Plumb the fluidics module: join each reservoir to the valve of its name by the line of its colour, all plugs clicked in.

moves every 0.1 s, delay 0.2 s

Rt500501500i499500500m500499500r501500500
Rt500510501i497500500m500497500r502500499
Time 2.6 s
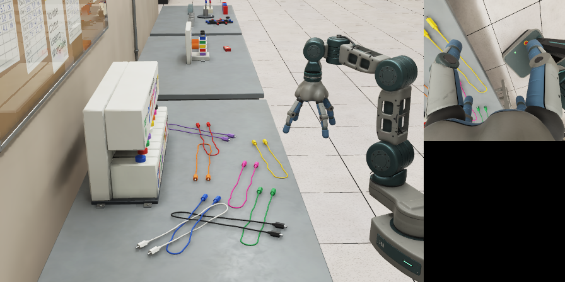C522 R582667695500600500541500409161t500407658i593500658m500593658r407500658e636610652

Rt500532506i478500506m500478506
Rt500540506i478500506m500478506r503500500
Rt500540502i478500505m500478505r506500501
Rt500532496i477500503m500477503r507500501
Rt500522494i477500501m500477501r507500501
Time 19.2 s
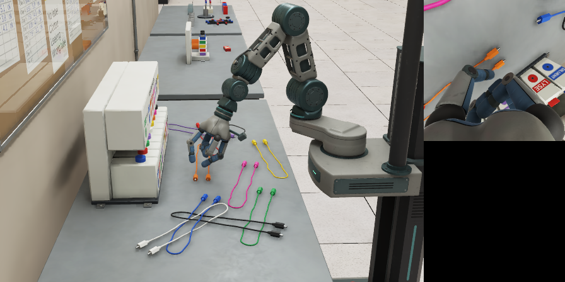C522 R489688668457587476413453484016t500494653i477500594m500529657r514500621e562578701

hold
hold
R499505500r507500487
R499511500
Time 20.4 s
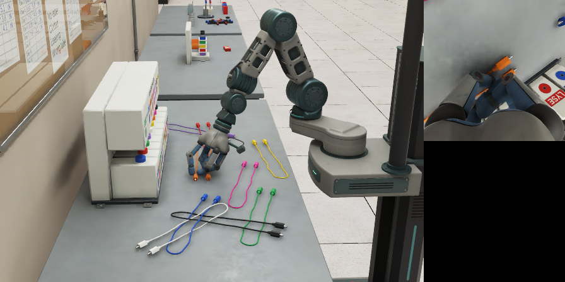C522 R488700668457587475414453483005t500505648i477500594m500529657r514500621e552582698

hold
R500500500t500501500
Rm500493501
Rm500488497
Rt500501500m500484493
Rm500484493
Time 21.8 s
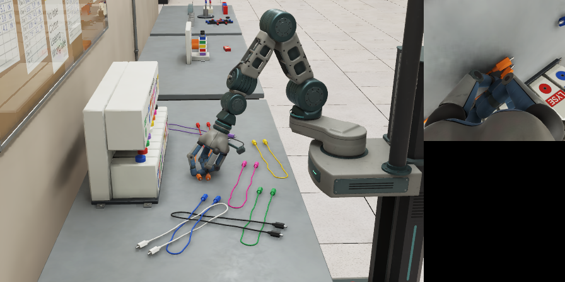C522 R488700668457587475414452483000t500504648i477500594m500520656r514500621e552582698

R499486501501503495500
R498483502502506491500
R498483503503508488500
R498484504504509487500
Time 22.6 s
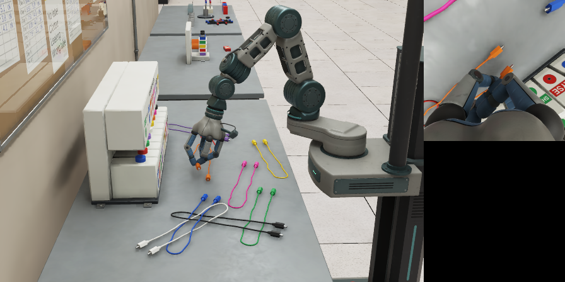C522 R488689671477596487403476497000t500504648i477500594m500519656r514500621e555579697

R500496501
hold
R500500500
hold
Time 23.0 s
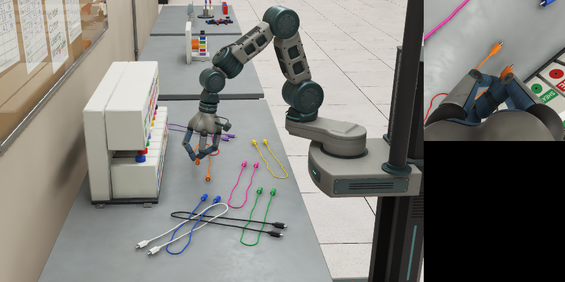C522 R488686672484598491401485502000t500504648i477500594m500519656r514500621e554579696

R500499501500501500500r508500484
R499496503500504500500
R499492507499507500500
R498484514498514500500
R497476522498522499500
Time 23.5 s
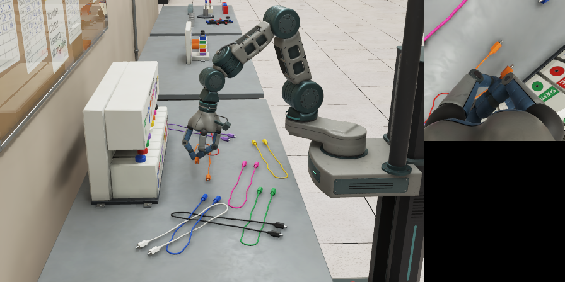C522 R488684673484598491402484508000t500504648i477500594m500519656r514500621e555579696

R496468529497530499500
R496464534496535500500
R495467538495539501500
R495476541495541501500
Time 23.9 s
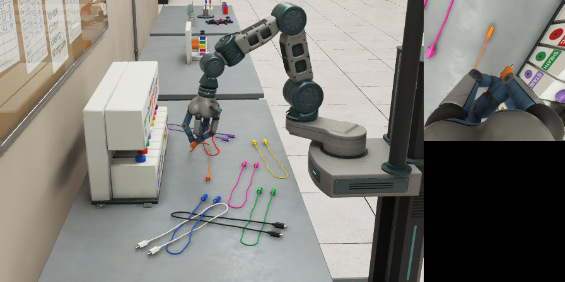C522 R486671685481598494413486548000t500504648i477500594m500519656r514500621e563576701

R494492543494542501500
R494508543494541501500
R494522543493540502500
R494530541494537503500e487505513
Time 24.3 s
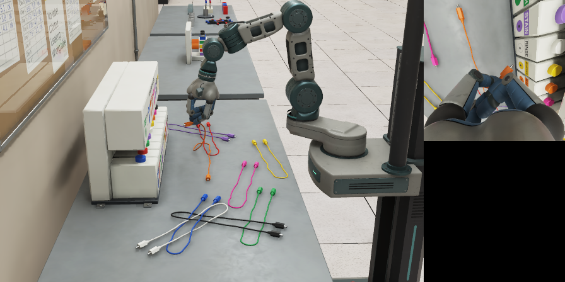C522 R484667703477597498458492590000t500504648i477500594m500519656r514500621e566576704

R493531534495530502500
R491530525496522502500
R486529513498513502500
R484528505499505501500
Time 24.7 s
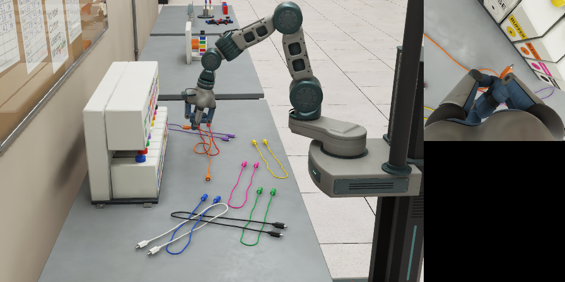C522 R481680718474597501502500600000t500504648i477500594m500519656r514500621e558579709

R484520501
R487512499
R491505499501500501500
R495502499
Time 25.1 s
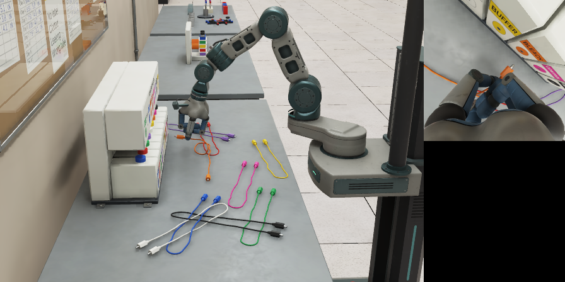C522 R474689720474597501507501600000t500504648i477500594m500519656r514500621e548582710

hold
hold
hold
hold
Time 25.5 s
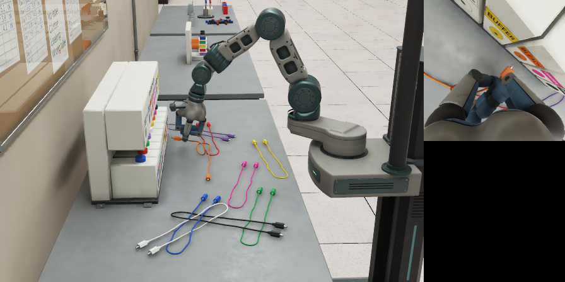C522 R473689720474596502507500600000t500504648i477500594m500519656r514500621e547583710

hold
hold
hold
hold
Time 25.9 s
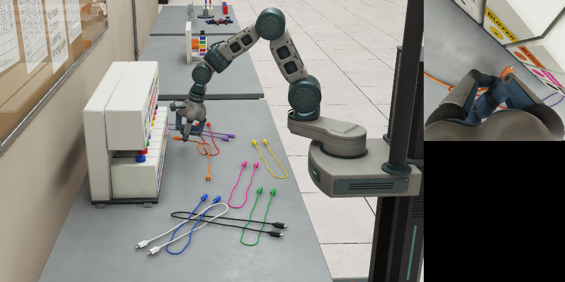C522 R473689720473596502507500600000t500504648i477500594m500519656r514500621e547583710

R497500500500500498500
R494499500500500497500
R492500499500500496500
R491499499499500496500
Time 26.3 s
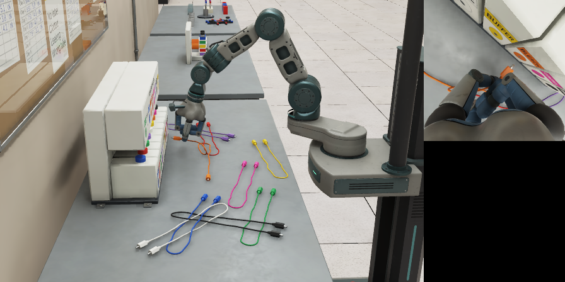C522 R472689720476597502507500600000t500504648i477500594m500519656r514500621e546583710

R491499499499501497500
R492500500500501498500
R493500500
R493499500500500501500
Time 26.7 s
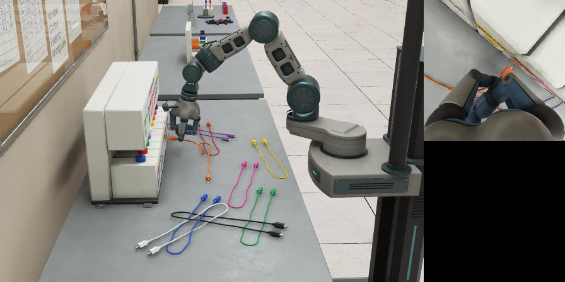C522 R469689719481598501508500600000t500504648i477500594m500519656r514500621e541586709

R495498500501500506500t500502500
R495496500501499510500t500504499
R493495499501499509500t500505499
R491497499500500506500t500506497
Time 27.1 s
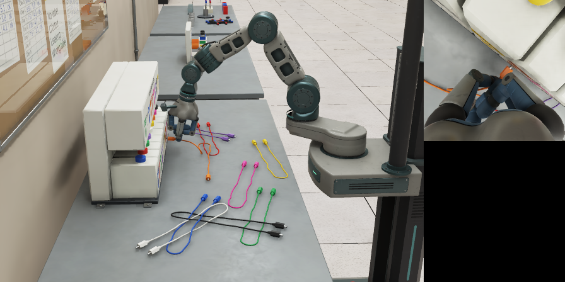C522 R467688720474597502508500600000t500505648i477500594m500519656r514500621e543585709

R488498498t500506497m500485492
R487498498500499502500t500505496
Rt500505495
Rt500504494
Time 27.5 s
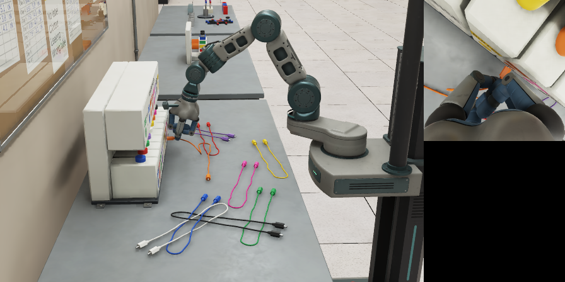C522 R465688719471596502509500600000t500506649i477500594m500521656r514500621e543585709

R494499499t500504493
R497499499501498502500
R500499499
R502499500t500503502
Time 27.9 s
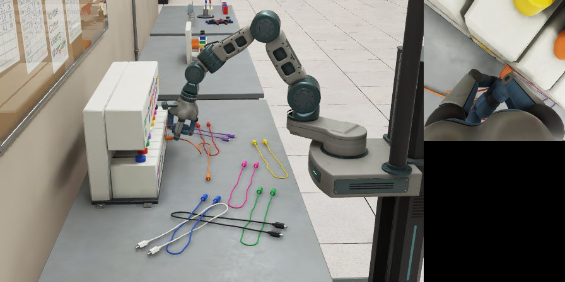C522 R465688719470595503508500600000t500504646i477500594m500519655r514500621e543584709

R502499501
Rt500502501
hold
Rm500483491
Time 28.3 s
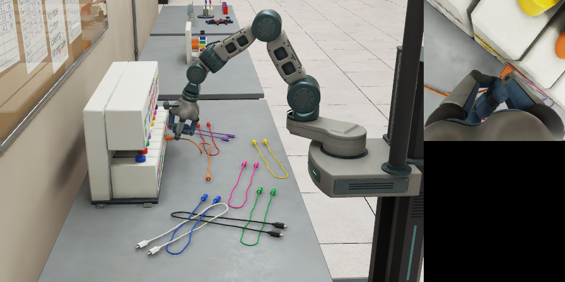C522 R466688719469595503507499600000t500506648i477500594m500521657r514500621e544584709

Rm500507501
hold
hold
hold
R500501500t500500499m500502500
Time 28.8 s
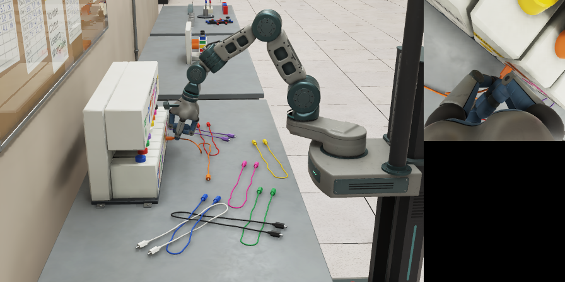C522 R466688719469595503507500600001t500505648i477500594m500526657r514500621e544584709

hold
hold
Rt500501500
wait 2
R504495501
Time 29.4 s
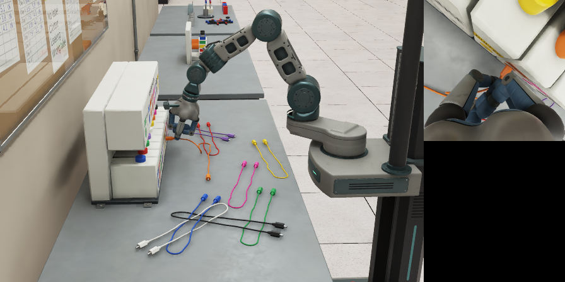C522 R466688719469595503507499600005t500505648i477500594m500528657r514500621e544584709

R509489501
R517484501
R524482498500499500500
R531484489502491501500
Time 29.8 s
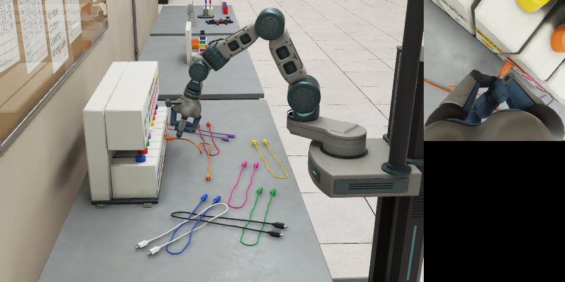C522 R470684720469595503507499600004t500505648i477500594m500528657r514500621e549581709

R534489478504482502500
R529496466507471503500
R522502457509464504500
R518505453511461504500
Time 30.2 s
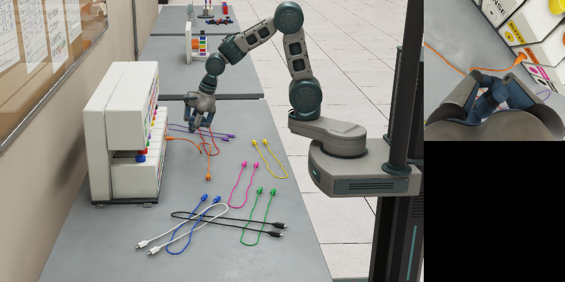C522 R483679711465594500482493598004t500505648i477500594m500528657r514500621e565577707

R518505452512460505500e515498496
R518504453513461506500e514499501
R518504455513462507500e511500503
R518504454513463508500e507501502
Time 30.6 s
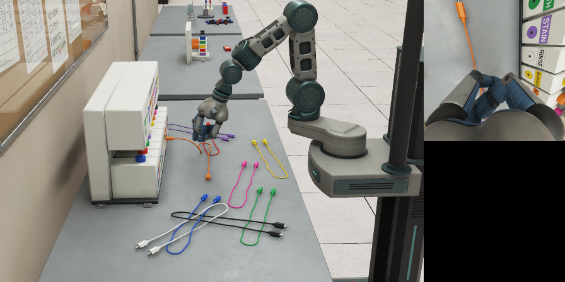C522 R490681690459591495432473569004t500505648i477500594m500528657r514500621e572576705

R518505455513464508500e504501498
R516507461512469507500e500502494
R511511470509477505500e495503491
R506514483505487502500e493504491
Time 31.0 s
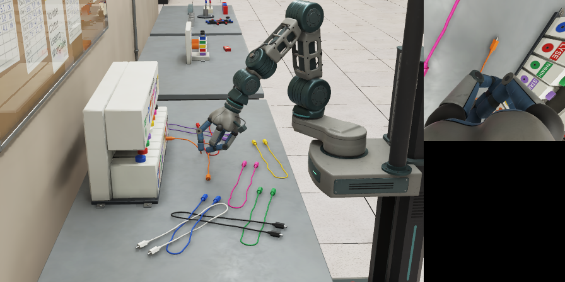C522 R497683672453588490413455520004t500505648i477500594m500528657r514500621e573576704

R502514493
R501510499
R501505501
hold
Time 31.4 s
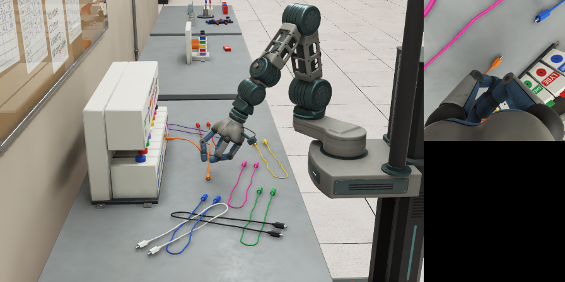C522 R499688667452587489412453507004t500505648i477500594m500528657r514500621e570578700

hold
R500500500
hold
R500501500r507500486
R500505500
R500510500
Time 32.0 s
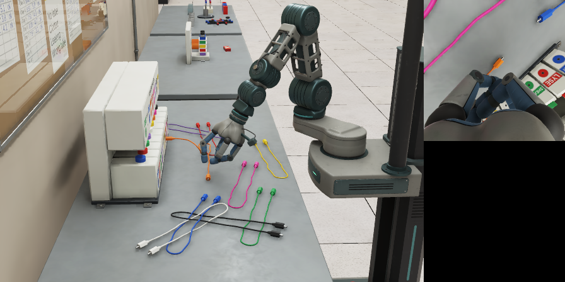C522 R499689667452587489412453508004t500505648i477500594m500528657r514500621e570578700

R499515501
R499519501
R500518501
R500514500
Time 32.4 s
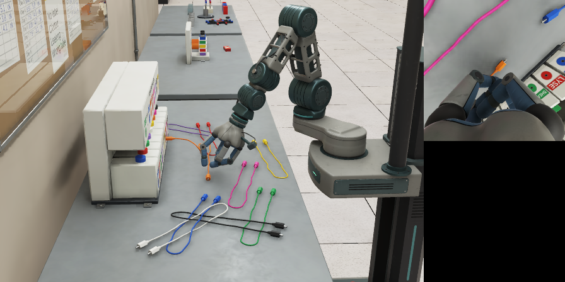C522 R499694668452587489412453508004t500505648i477500594m500528657r514500621e565580697

R500510500
R500506500
R501503500
hold
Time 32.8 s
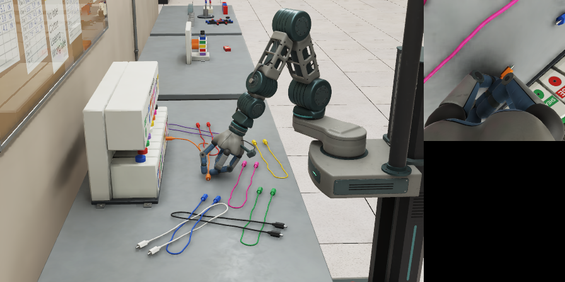C522 R499700668452587489412453508004t500505648i477500594m500528657r514500621e561581694

hold
Rt500500499
Rm500493501r507500487
Rm500488497
Rm500484493
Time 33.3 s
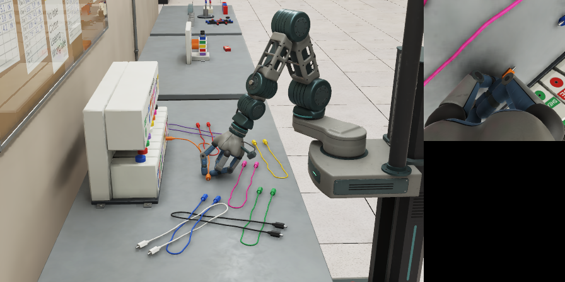C522 R499700668452587489412453508003t500506647i477500594m500528658r514500621e561581694

Rm500484493
R500501500m500484492
Rt500501501
Rt500502501m500485492
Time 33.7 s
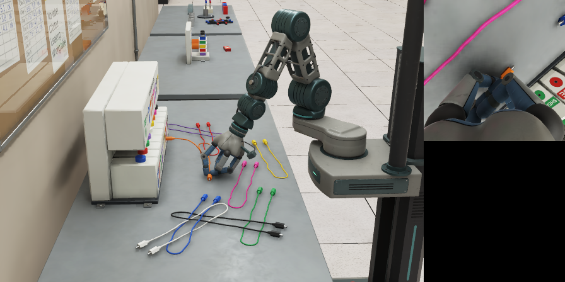C522 R499700667452587489412453508000t500505647i477500594m500520656r514500621e562581694

Rt500503501
Rt500503500
Rt500503499
Rt500502497
